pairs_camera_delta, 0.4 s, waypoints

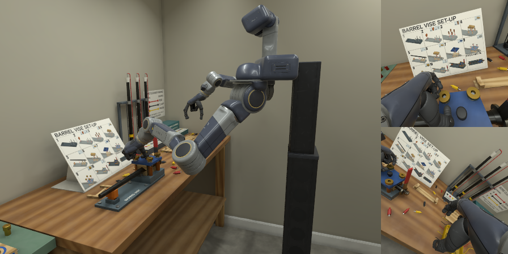R 20 -57 1415, 2 98 20, -93 -6 37, 69, tips 15 5 125, 24 89 126, 6 89 126, -10 40 66, -21 39 59. L -262 153 1211, 6 82 58, 99 1 -10, 28, tips 16 -17 107, 16 -77 108, 6 -43 74, -9 -40 66, -21 -39 59. Base. Camera 501, -2 -98 -20

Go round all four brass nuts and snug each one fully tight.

R: position x=+0 y=+0 z=+0 thumb thumb_x=+0 thumb_y=+0 thumb_z=+0 index index_x=+0 index_y=+0 index_z=+0 middle middle_x=+0 middle_y=+0 middle_z=+0 ring ring_x=+0 ring_y=+0 ring_z=+0 little little_x=+0 little_y=+0 little_z=+0 | L: position x=+0 y=+0 z=+0 grip=-10 thumb thumb_x=+0 thumb_y=-5 thumb_z=+0 index index_x=+1 index_y=+9 index_z=+0 middle middle_x=+0 middle_y=+0 middle_z=+0 ring ring_x=+0 ring_y=+0 ring_z=+0 little little_x=+0 little_y=+0 little_z=+0 | base forward=+0 left=+0 turn_left=+0.0
